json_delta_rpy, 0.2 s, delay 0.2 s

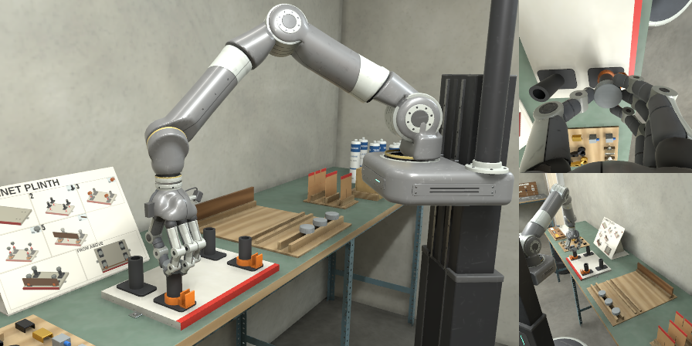R 651 143 111, -2 1 -100, -74 67 2, 43, tips 0 -30 175, 30 21 175, 0 36 178, -30 20 175. Base. Camera 511 1193 535, -5 -98 -20, -100 5 1

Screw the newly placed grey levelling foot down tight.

{"arm": {"position": {"x": -0.6, "y": -0.5, "z": -0.2}, "rotation": {"roll": 0.0, "pitch": -0.3, "yaw": -24.1}, "grip": 0.18, "thumb": {"thumb_x": 0.0, "thumb_y": 1.1, "thumb_z": -0.1}}}
